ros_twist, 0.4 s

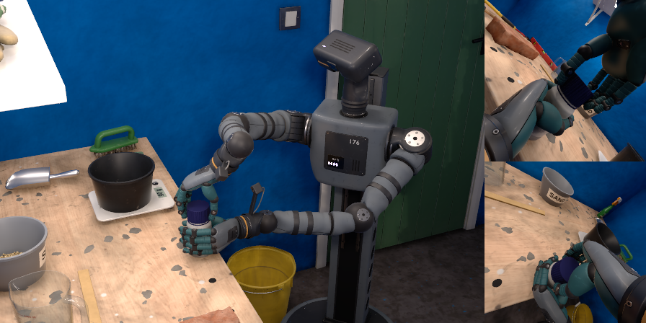R 562 -251 995, 1 0 -100, 17 -98 0, 53, tips 15 12 124, 21 80 125, 4 80 125, -12 81 122, -27 84 110. L 567 -287 950, 27 -96 3, -96 -27 -12, 18, tips 16 -27 122, 21 -67 123, 3 -52 123, -12 -63 122, -28 -85 110. Camera 1789 398 1868, -81 -35 -47, -39 92 0

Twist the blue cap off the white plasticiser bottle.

right_twist: {linear: {x: 0.000, y: 0.000, z: 0.000}, angular: {x: 0.00, y: 0.00, z: 0.00}}
right_gripper: {position: 0.033}
right_thumb: {thumb_x: 0.004, thumb_y: 0.053, thumb_z: -0.007}
right_index: {index_x: -0.002, index_y: -0.027, index_z: -0.003}
right_middle: {middle_x: 0.001, middle_y: -0.008, middle_z: -0.002}
right_ring: {ring_x: -0.002, ring_y: -0.014, ring_z: 0.000}
right_little: {little_x: 0.001, little_y: -0.025, little_z: 0.000}
left_twist: {linear: {x: 0.000, y: 0.000, z: 0.000}, angular: {x: 0.00, y: 0.00, z: 0.00}}
left_gripper: {position: 0.003}
left_thumb: {thumb_x: 0.000, thumb_y: 0.000, thumb_z: 0.000}
left_index: {index_x: 0.000, index_y: 0.000, index_z: 0.000}
left_middle: {middle_x: 0.000, middle_y: 0.000, middle_z: 0.000}
left_ring: {ring_x: 0.000, ring_y: 0.000, ring_z: 0.000}
left_little: {little_x: 0.000, little_y: 0.000, little_z: 0.000}
